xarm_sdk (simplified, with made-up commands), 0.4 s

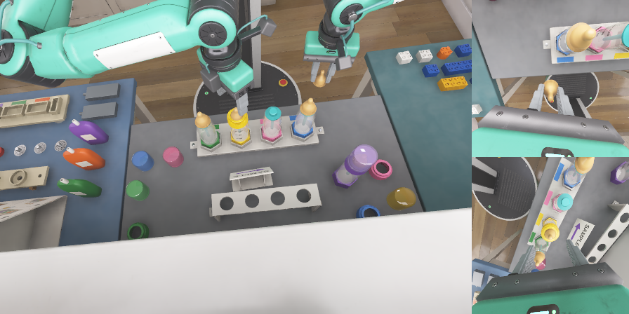R 454 -44 208, 0 1 -100, 83 56 1, 65. L 363 189 129, 1 0 -100, -26 -97 0, 26. Base. Camera 792 -22 672, -39 -5 -92, 9 99 -9
right.set_servo_cartesian([454.1, -44.3, 208.2, 179.4, -0.4, 124.3])
right.set_gripper_position(499)
left.set_servo_cartesian([363.0, 188.6, 128.6, 179.9, -0.5, -14.9])
left.set_gripper_position(202)
base.move(0.0, 0.0, 0.0)

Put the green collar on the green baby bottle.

right.set_servo_cartesian([477.4, -147.4, 204.9, 179.7, -2.9, 172.3])
right.set_gripper_position(530)
left.set_servo_cartesian([409.9, 93.6, 177.3, 179.8, -0.4, -14.9])
left.set_gripper_position(195)
base.move(-0.3, 0.1, 0.0)
